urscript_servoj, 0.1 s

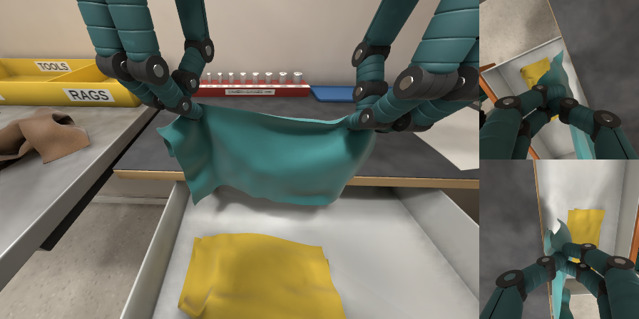R joints 87 55 -69 127 93 -90 -89, 329 -110 976, 0 -1 -100, -100 0 0, 0, tips 0 0 142, 12 12 144, -12 8 145. L joints 87 45 -66 121 -89 94 67, 337 63 979, 0 0 -100, 90 -44 -1, 0, tips 0 -5 138, 12 -1 142, -12 1 146. Torso joints 485. Base. Head 2 44. Camera 190 3 1046, 72 3 -69, 4 -100 0
servoj([1.5190, 0.9604, -1.1981, 2.2177, 1.6173, -1.5724, -1.5604]) # right
rq_move(255) # right
set_thumb([0.000, 0.000, 0.142]) # right
set_index([0.012, 0.012, 0.144]) # right
set_middle([-0.012, 0.008, 0.145]) # right
servoj([1.5115, 0.7864, -1.1461, 2.1049, -1.5499, 1.6484, 1.1682]) # left
rq_move(255) # left
set_thumb([0.000, -0.005, 0.138]) # left
set_index([0.012, -0.001, 0.142]) # left
set_middle([-0.012, 0.001, 0.146]) # left
set_torso([0.485])
set_base([0.000, 0.000, 0.0000])
set_head([0.0354, 0.7664])

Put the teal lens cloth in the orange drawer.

servoj([1.5014, 0.9661, -1.2071, 2.2542, 1.5997, -1.5627, -1.5349]) # right
set_thumb([0.000, 0.025, 0.124]) # right
set_index([0.012, -0.007, 0.135]) # right
set_middle([-0.012, -0.015, 0.133]) # right
servoj([1.4986, 0.7760, -1.1569, 2.1294, -1.5654, 1.6401, 1.1790]) # left
set_thumb([0.000, -0.020, 0.128]) # left
set_index([0.012, 0.012, 0.135]) # left
set_middle([-0.012, 0.025, 0.130]) # left
set_head([0.0343, 0.7669])
